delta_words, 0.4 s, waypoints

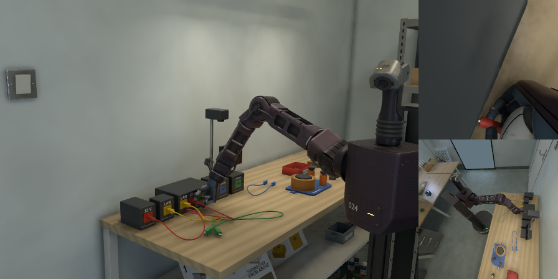R -54 537 1476, -83 39 -40, 32 92 23, 0, tips 9 33 88, 15 50 91, 5 38 53, -9 36 47, -18 35 43. Base. Camera 574, 0 20 98, 100 -1 0

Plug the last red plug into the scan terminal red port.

R left 5 away 4 tipaway 0t510525479i508471474m500500500r500500500l500500500 B500500500
